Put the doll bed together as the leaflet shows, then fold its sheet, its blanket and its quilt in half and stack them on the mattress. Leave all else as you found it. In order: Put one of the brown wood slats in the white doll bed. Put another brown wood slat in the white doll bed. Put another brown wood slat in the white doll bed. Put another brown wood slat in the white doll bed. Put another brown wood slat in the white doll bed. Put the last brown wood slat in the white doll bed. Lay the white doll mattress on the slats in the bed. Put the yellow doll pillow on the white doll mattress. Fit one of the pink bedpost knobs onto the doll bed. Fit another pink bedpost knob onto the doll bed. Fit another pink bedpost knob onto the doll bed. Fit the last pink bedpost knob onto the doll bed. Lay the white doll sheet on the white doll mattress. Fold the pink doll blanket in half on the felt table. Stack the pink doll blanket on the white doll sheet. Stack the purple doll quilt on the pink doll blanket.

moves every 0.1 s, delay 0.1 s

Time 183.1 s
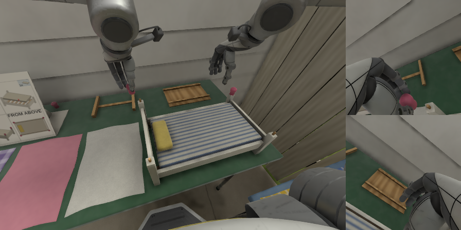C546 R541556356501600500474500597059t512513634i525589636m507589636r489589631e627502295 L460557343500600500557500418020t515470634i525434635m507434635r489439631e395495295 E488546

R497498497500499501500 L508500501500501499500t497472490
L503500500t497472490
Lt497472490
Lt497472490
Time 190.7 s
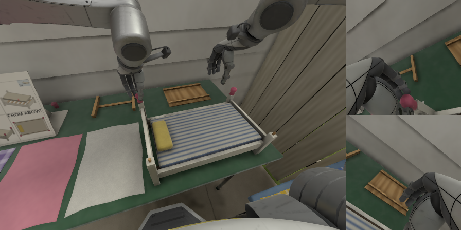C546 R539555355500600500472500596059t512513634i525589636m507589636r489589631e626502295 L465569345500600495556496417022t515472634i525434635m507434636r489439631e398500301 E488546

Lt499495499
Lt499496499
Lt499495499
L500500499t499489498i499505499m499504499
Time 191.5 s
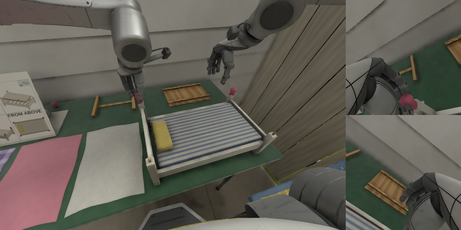C546 R539555355500600500472500596059t512513634i525589636m507589636r489589631e626502295 L465569345500600495556496417020t515470634i525434635m506434636r489439631e398500301 E488546

L499504499t500479494
Lt500478494
Lt500478494
Lt500478493
Lt500478493
Lt500480494i498511496m500507497
Lt500491498i499505499m500503499
Lt500501500i501500500m500500501
Li500499500m500499500r500499500
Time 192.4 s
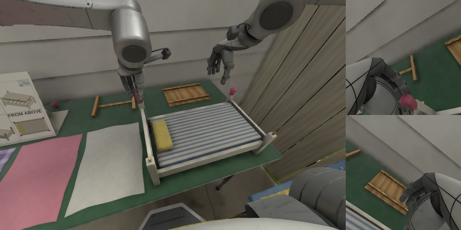C546 R539555355500600500472500596059t512513634i525589636m507589636r489589631e626502295 L465570346500600495556496417021t515471634i525434635m506435635r489440631e398501301 E488546

hold
Lt500499500i499499500m500499499r500498500
Lt500501500i500498500m500498500r500497500
Lt499504500i500493500m500493500r500493500
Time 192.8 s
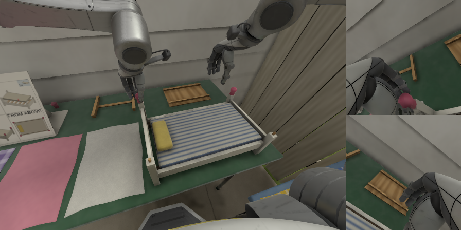C546 R539555355500600500472500596059t512513634i525589636m507589636r489589631e626502295 L465571345500600495556496417025t515473634i525432636m506433636r489439631e398501301 E488546

Lt499508500i500490500m500489500r500487500
Lt499509500i500489500m500488500r500488500
Lt499509500i500490500m500489500r500485500
Lt499506500i500492500m500492500r500487500
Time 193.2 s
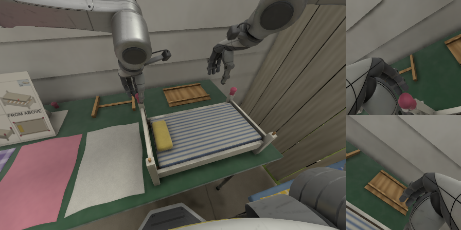C546 R539555355500600500472500596059t512513634i525589636m507589636r489589631e626502295 L465571345500600495556496417046t513481634i525420636m506420636r489425631e398501301 E488546

Lr500490500
Lt500500499
Lt500499500
hold
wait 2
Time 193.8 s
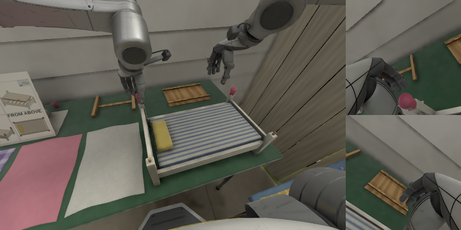C546 R539555355500600500472500596059t512513634i525589636m507589636r489589631e626502295 L465571345500600495556496417055t513485634i525414636m507414636r489413631e398501301 E488546

R502499499 L499495498t500497500i500503500m500503500r500502500
R505499499500501499500 L499490498i500502500m500502500r500504500
R507498498500502500500 L500484499t501490499i500506499m500503499
R509498498500502500500 L499481499t500498500i500502500
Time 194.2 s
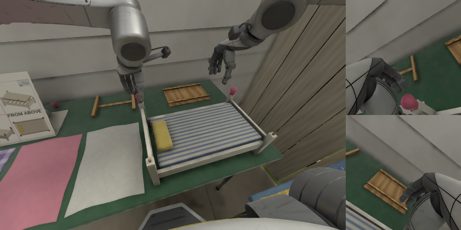C546 R541555355500600500473500596059t512513634i525589636m507589636r489589631e627502294 L465568345500600495556496417050t513482634i525416636m506416636r489416631e398500300 E488546

R511499498500502500500 L497480500501499500500m500501500
R512499498500503500500 L493481502501498500500
R513498499500503499500 L485486507502496501500
R513498499500503499500 L477490512503494502500
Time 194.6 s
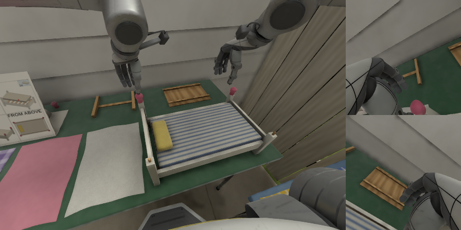C546 R546555355500600500477500597059t512513634i525589636m507589636r489589631e629504291 L463560346500600496558497418047t513480634i525418636m506417635r489417631e397497298 E488546

R513498499500503500500 L471494517503492503500
R514498499500503500500 L466496520504491504500
R514498499500503500500 L464498521505491504500
R514498498501503500500 L463500520505490504500
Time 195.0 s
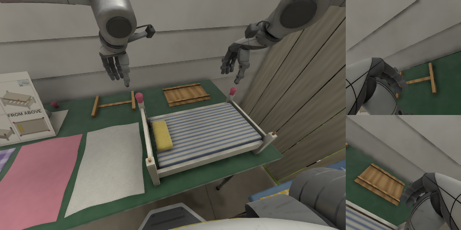C546 R552554355500600500481500598059t512513634i525589636m507589636r489589631e633506287 L450558355496600501567504426047t513481634i525418636m506417635r489417631e393496295 E488546

R514498498501503499500 L462502518504490504500
R514499499500503499500 L462505516504491504500e492503496
R513499499500503500500 L460509514503492504500
R513498499500503500500 L460511512502492504500
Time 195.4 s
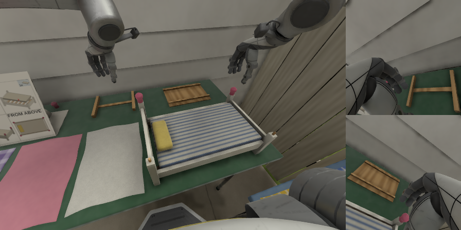C546 R558554355500600500485500599059t512513634i525589636m507589636r489589631e636509283 L435559363490599505576511435047t513481634i525418636m506417635r489417631e389498293 E488546

R514498498500503499500 L461512511501493504500
R514498498500503499500 L460512511502493503500
R514498499500503500500 L460513511502492503500
R513498499500503500500 L461513511501492504500
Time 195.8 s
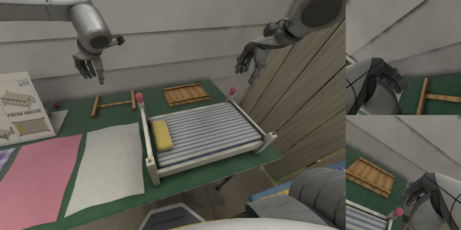C546 R565553355500600500490500600059t512513634i525589636m507589636r489589631e638511279 L415565369484599506583516446047t513481634i525418636m506417635r489417631e384501292 E488546

R513499499500503500500 L461514511501493504500
R514498499500503500500 L460513511502493504500
R514498498500503500500 L460513510502492504500
R513498498500503499500 L460513510501492504500
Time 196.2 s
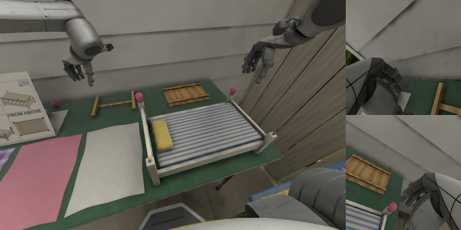C546 R572553355500600500495500600059t512513634i525589636m507589636r489589631e640513275 L398571374478597505587522456047t513481634i525418636m506417635r489417631e381506292 E488546

R513498499500503499500 L461513511501493504500
R514498499500503500500 L460514511502493503500
R514498498500503500500 L461513510502493503500
R514498498500503500500 L461514509501493504500
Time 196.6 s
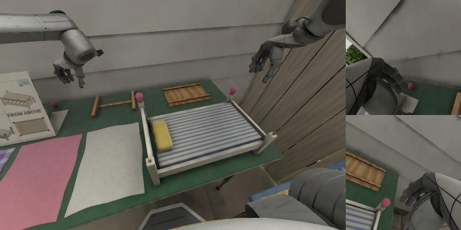C546 R577553355500600500499500600059t512513634i525589636m507589636r489589631e642515271 L382576379474596503590526465047t513481634i525418636m506417635r489417631e379511293 E488546

R514498499500503500500 L461516508501494504500
R514498499500503499500 L461518506501495503500
R513498499500503499500 L461518505501495503500
R513498498500503500500 L461518504501496503500
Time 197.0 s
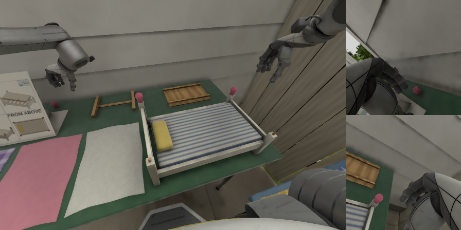C546 R584553355500600500504500600059t512513634i525589636m507589636r489589631e643517268 L365584383469595500592530474047t513481634i525418636m506417635r489417631e378518295 E488546

R514498498500503500500 L462519504501496503500
R514498498500503500500 L462519504501495503500
R514498499500503500500e502505497 L463519504501496503500
R514498499500503499500e502506498 L464519504501496503500
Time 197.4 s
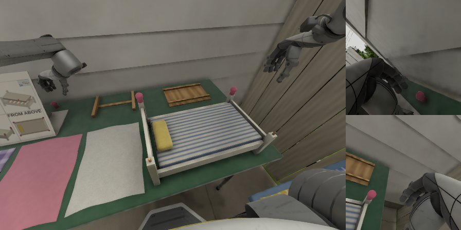C546 R591552355500600500509500600059t512513634i525589636m507589636r489589631e644519264 L345593385465594498592534482047t513481634i525418636m506417635r489417631e378526298 E488546

R513498499501503499500 L467517503501497502500
R512499499500503500500 L470516502501498502500
R510499498500503500500 L475514501
R509498498 L480512501
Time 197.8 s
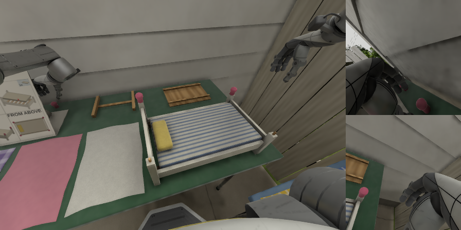C546 R597552355500600500513500599059t512513634i525589636m507589636r489589631e645521262 L331601386462592496592537486047t513481634i525418636m506417635r489417631e380534301 E488546

R506498499 L486508501
R504499499500501500500 L491506499
R502499499 L495502499
hold
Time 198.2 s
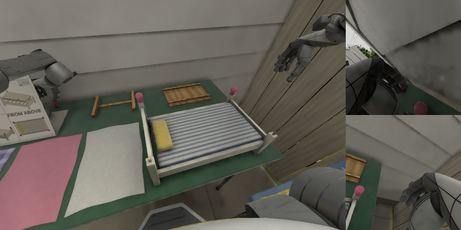C546 R599552355500600500515500599059t512513634i525589636m507589636r489589631e645522261 L325604387462592497592537486047t513481634i525418636m506417635r489417631e380539302 E488546

hold
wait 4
L501499499
hold
hold
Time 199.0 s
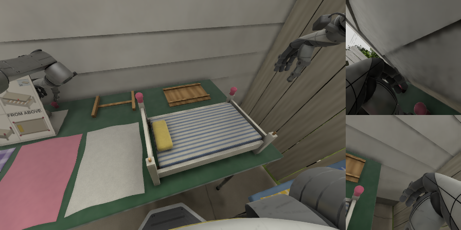C546 R600552355500600500515500599059t512513634i525589636m507589636r489589631e645522261 L326604387462592497592537486047t513481634i525418636m506417635r489417631e380539302 E488546

hold
L499503499
L497506499
L496510500
L496512500
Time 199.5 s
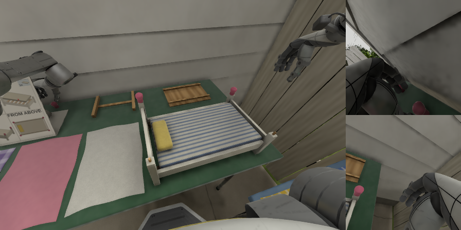C546 R600552355500600500515500599059t512513634i525589636m507589636r489589631e645522261 L325606387462592497592537486047t513481634i525418636m506417635r489417631e380541302 E488546

L496512500
L496512499
L496511499
L498510499
